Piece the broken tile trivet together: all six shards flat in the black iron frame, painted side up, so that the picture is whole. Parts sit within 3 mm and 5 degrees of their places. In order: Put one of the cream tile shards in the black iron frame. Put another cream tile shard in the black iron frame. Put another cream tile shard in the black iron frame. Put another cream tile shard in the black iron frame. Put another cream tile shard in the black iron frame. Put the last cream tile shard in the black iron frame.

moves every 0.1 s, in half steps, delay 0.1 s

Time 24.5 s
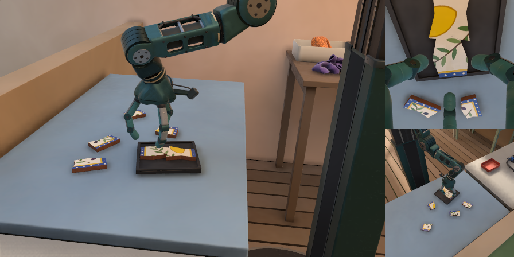C523 R478597465494600499448496415065t500459653i535520652m464521652e532516466

hold
R485486511500500502500t500501500
R465468522500502506500t500504499i495497499m505497499
R452454531501502510500t500502500i498499500m502499500
R444446538501502514500t500502500i498499500m502499500
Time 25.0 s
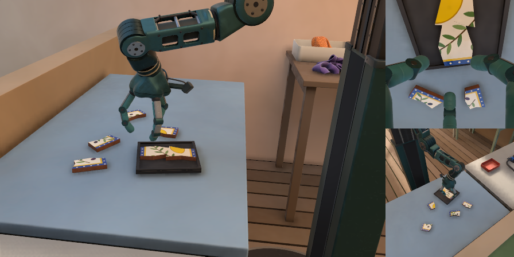C523 R471591469490600499447494415059t500462652i533519652m467519652e530516467

R437438544501502510500t500505499i495497499m505497499
R433434545502502504500t500501500i499499500m501499500
R433434545502502502500t500504499i495497499m505497499
R437440540t500498501i502501501m498501501
R444446536502502498500m498501501
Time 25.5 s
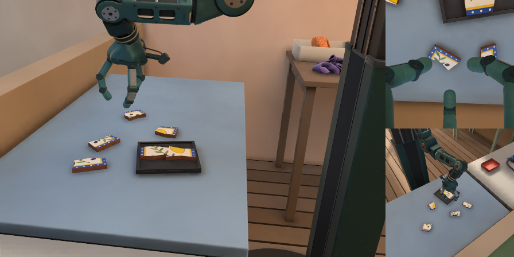C523 R452573482485599500446492416054t500464652i530517652m470517652e519510470

R452454531501502492500
R462466525499502482500
R471476516498502474500
R485486509499500482500
R494494502
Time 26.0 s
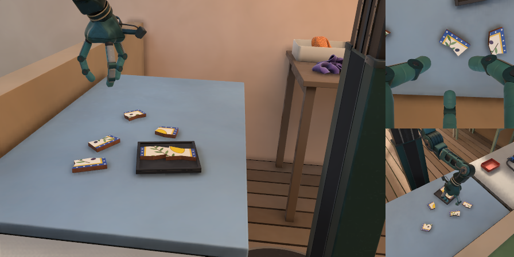C523 R445566487500600499445500417057t500463653i532518652m468518652e500496473

hold
hold
hold
hold
R500504500
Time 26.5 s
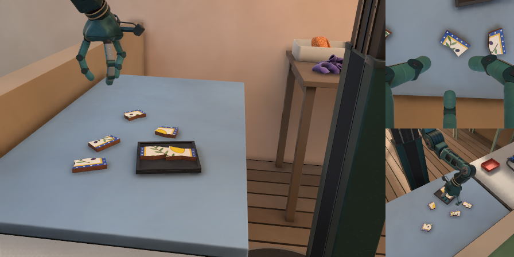C523 R445565487500600500445500417057t500463653i532518652m468518652e500496473

R500514500e500512500
R500526500e498526500
R500538500e498536500
R500548500e496536498
R500548500e496536498
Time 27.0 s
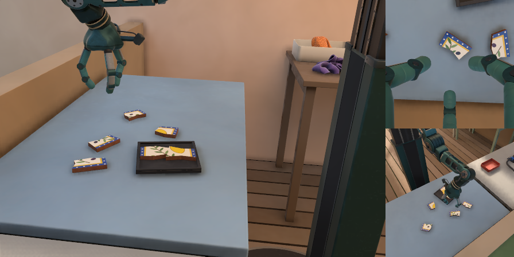C523 R445574487500600500445500417057t500463653i532518652m468518652e500502473

R500538500e498538500
R500536500e500538500
R500536500e500538500
R500538500e498538500
R500540500e498538500
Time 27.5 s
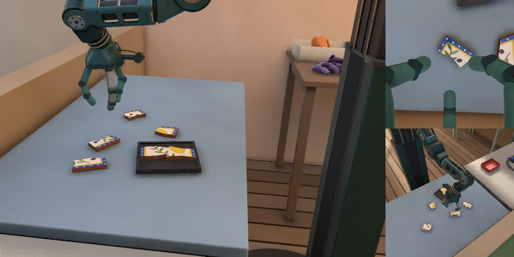C523 R445585487500600500445500417057t500463653i532518652m468518652e500512473

R500536500e500538500
R500534500e500538500
R500536500e500538500
R500538500e500538500
R500536500e500538500
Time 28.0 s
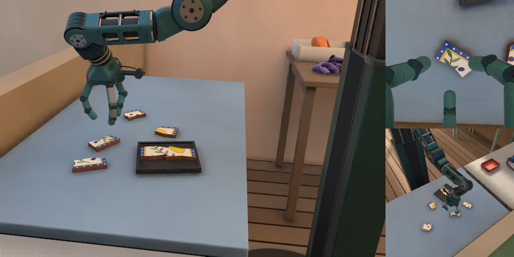C523 R445595487500600500445500417057t500463653i532518652m468518652e500523473

R500536500e500538500
R500530500e502540500
R500518500e502534500
Re502518500
hold
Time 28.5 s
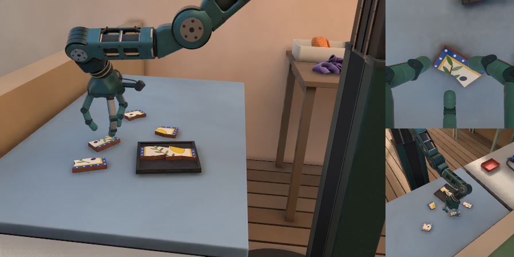C523 R445601487500600500445500417057t500463653i532518652m468518652e500531473

hold
hold
hold
R502516498t500502499i498499499m502499499
R504530496t500506498i493496498m507496498
R504534498502498500500t500502500i498499500m502499500
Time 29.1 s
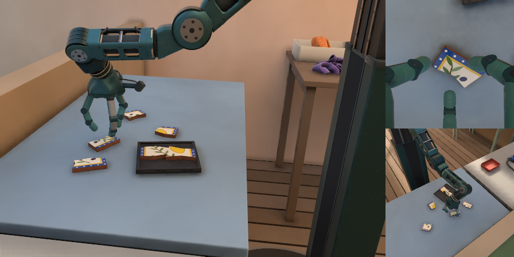C523 R446603487500600500445500417055t500464652i531518652m469518652e500531473

R500530500t500504499i495497499m505497499
R500524500500500500500t500498501i503502501m497502501
R500518500
hold
hold
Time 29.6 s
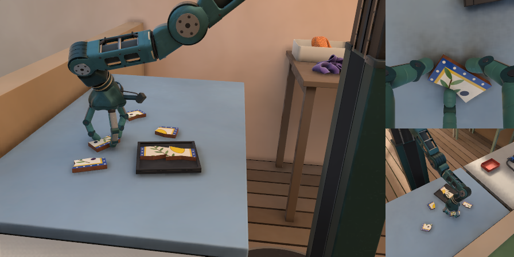C523 R446610487500600500445500416052t500466652i530517652m470517652e497528473

hold
Rt500505500i496498500m504498500
hold
Rt500505500i496498500m504498500
Rt500505500i496498500m504498500
Rt500505500i496498500m504498500
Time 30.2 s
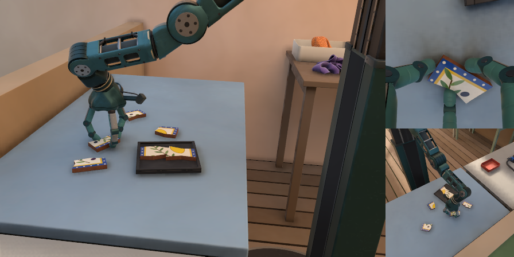C523 R446610487500600500445500416044t500471652i527515652m473515652e497528473

Rt500499500i496498500m504498500
Rt500502499i497498499m503498499
Rt500506498i493496497m507496497
R502502500t500510496i489494495m511494495
Rt500509497
R500494500500502504500
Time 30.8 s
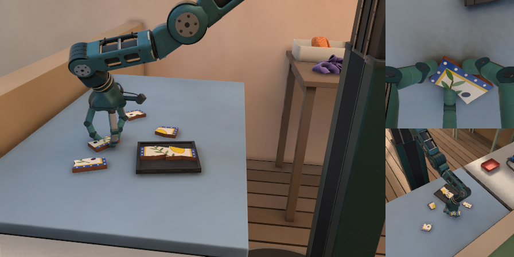C523 R446610487500600500445500416039t500474652i524514652m475514652e498528473

R502482500501508510500m511494496
R506476498501516522500
R510478497500524534500
R512478497499530542500
R514470499493538549500
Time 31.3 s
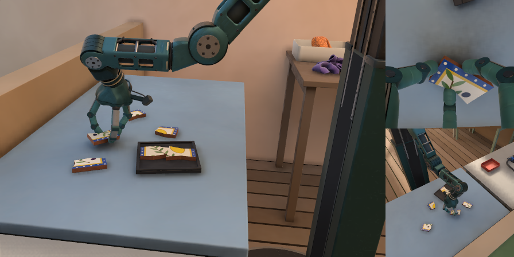C523 R447605486476597503433486427039t500474652i524514652m475514652e514543473

R518460497488546557500
R520454497478554558500
R520452497468560554500
R520458497457562545500
R520470497448564536500
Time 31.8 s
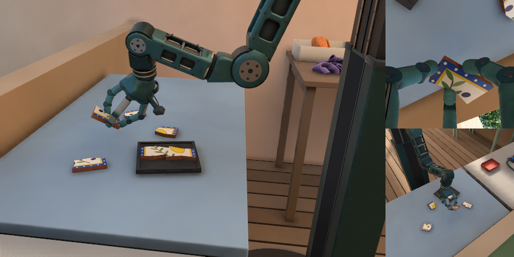C523 R451593485435576507425439475039t500474652i524514652m475514652e539554474

R520482497443564524500
R520490497439564512500
R518496497436564502500
R518502497435564494500
R518506497439564486500i489495496m511495496
